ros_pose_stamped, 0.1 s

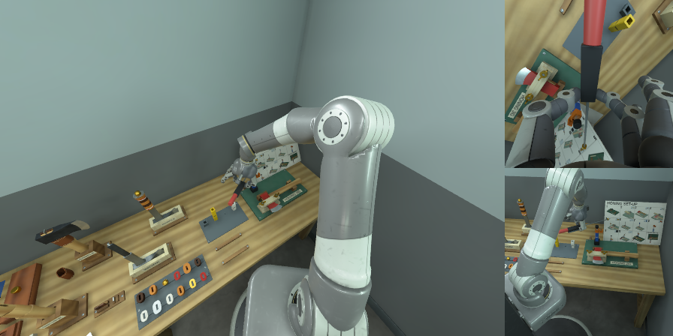R 547 272 228, 7 16 -98, 26 95 18, 20, tips 0 -24 175, 30 94 176, 0 19 178, -30 96 176. Base. Camera 19 165 916, 68 7 -73, 10 -99 0
pose: {position: {x: 0.5471, y: 0.2719, z: 0.2283}, orientation: {x: 0.134, y: 0.987, z: 0.086, w: 0.023}}
gripper: {position: 0.0204}
thumb: {thumb_x: 0.0000, thumb_y: -0.0243, thumb_z: 0.1751}
index: {index_x: 0.0303, index_y: 0.0944, index_z: 0.1762}
middle: {middle_x: 0.0000, middle_y: 0.0193, middle_z: 0.1776}
ring: {ring_x: -0.0303, ring_y: 0.0958, ring_z: 0.1763}
base: {forward: 0.0000, left: 0.0000, turn_left: 0.000}

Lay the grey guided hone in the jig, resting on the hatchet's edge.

pose: {position: {x: 0.5462, y: 0.2297, z: 0.2287}, orientation: {x: 0.049, y: 0.992, z: 0.113, w: 0.039}}
gripper: {position: 0.0055}
thumb: {thumb_x: 0.0000, thumb_y: -0.0041, thumb_z: 0.1667}
index: {index_x: 0.0303, index_y: 0.0943, index_z: 0.1762}
middle: {middle_x: 0.0000, middle_y: -0.0118, middle_z: 0.1626}
ring: {ring_x: -0.0303, ring_y: 0.0954, ring_z: 0.1764}
